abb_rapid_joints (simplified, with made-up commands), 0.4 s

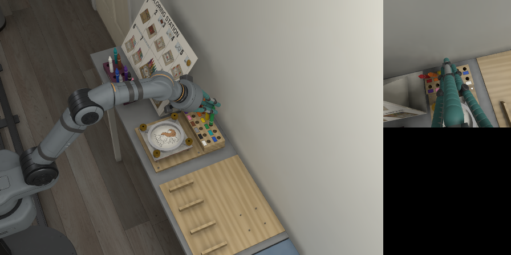R joints -1 2 33 66 -8 43 -45, 845 3 994, 69 3 -72, 38 -86 34, 17. Torso joints 611. Base. Camera 299 -895 2295, 27 53 -81, 91 -41 4
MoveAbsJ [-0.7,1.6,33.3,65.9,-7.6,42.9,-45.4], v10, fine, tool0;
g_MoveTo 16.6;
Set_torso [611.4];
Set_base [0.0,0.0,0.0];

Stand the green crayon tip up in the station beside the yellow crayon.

MoveAbsJ [-1.2,1.9,32.9,69.1,-7.4,39.3,-44.2], v40, fine, tool0;
g_MoveTo 10.9;
